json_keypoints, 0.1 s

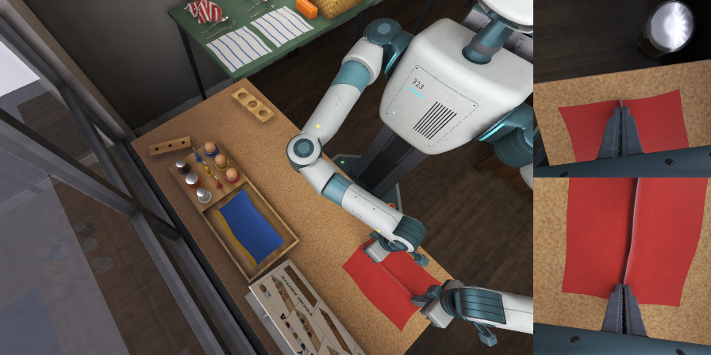R 445 203 13, 0 0 -100, 100 -2 0, 2. L 446 407 13, -1 0 -100, 100 -1 -1, 2. Base. Camera 798 84 892, -27 -33 -91, -77 64 -1
{"right": {"points": [444.6, 203.3, 133.3, 434.1, 203.1, 13.3, 456.2, 202.7, 13.4]}, "left": {"points": [447.1, 407.3, 133.4, 457.4, 406.7, 13.4, 435.3, 407.0, 13.5]}, "base": [0.0, 0.0, 0.000]}

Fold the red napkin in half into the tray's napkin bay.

{"right": {"points": [444.6, 203.2, 141.7, 433.7, 203.0, 21.6, 457.3, 202.6, 21.7]}, "left": {"points": [447.5, 407.7, 141.5, 458.4, 407.1, 21.4, 434.8, 407.4, 21.6]}, "base": [0.2, -0.2, 0.000]}
